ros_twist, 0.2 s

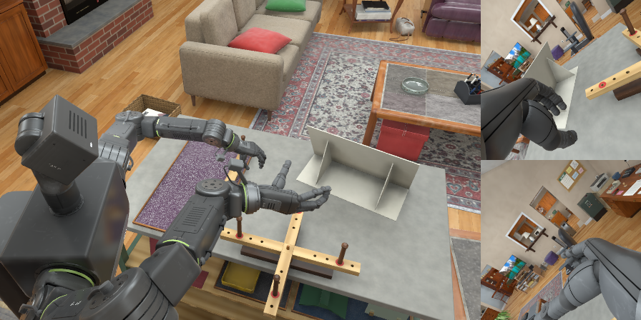R 560 22 602, 68 73 -1, 72 -68 -15, 81, tips 13 -10 103, 18 89 104, 3 90 105, -11 90 102, -24 88 86. L 478 442 233, 21 3 -98, -98 -1 -21, 33, tips 13 -16 104, 18 -62 105, 3 -62 105, -11 -62 102, -23 -65 92. Base. Camera 416 -528 1165, 1 73 -68, 100 -2 -1

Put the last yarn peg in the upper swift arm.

right_twist: {linear: {x: 0.000, y: 0.000, z: 0.000}, angular: {x: 0.00, y: 0.00, z: 0.00}}
right_gripper: {position: 0.081}
right_thumb: {thumb_x: 0.000, thumb_y: 0.000, thumb_z: 0.000}
right_index: {index_x: 0.000, index_y: 0.000, index_z: 0.000}
right_middle: {middle_x: 0.000, middle_y: 0.000, middle_z: 0.000}
right_ring: {ring_x: 0.000, ring_y: 0.000, ring_z: 0.000}
right_little: {little_x: 0.000, little_y: 0.000, little_z: 0.000}
left_twist: {linear: {x: 0.015, y: 0.228, z: -0.030}, angular: {x: -0.03, y: -0.01, z: 0.71}}
left_gripper: {position: 0.033}
left_thumb: {thumb_x: 0.000, thumb_y: 0.000, thumb_z: 0.000}
left_index: {index_x: 0.000, index_y: 0.000, index_z: 0.000}
left_middle: {middle_x: 0.000, middle_y: 0.000, middle_z: 0.000}
left_ring: {ring_x: 0.000, ring_y: 0.000, ring_z: 0.000}
left_little: {little_x: 0.000, little_y: 0.000, little_z: 0.000}
cmd_vel: {linear: {x: 0.000, y: 0.000}, angular: {z: 0.00}}
